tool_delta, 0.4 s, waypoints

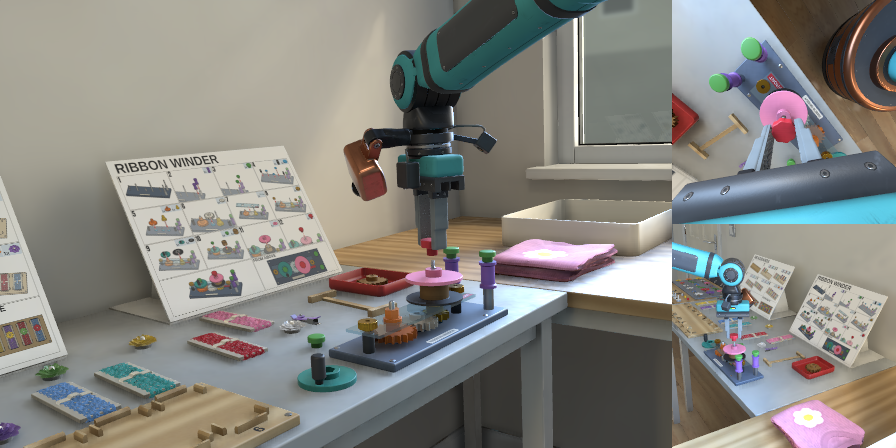R 128 175 988, 0 100 0, 37 0 -93, 30. Camera 311, -1 15 99, 100 6 0

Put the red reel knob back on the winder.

R501500505500500499470
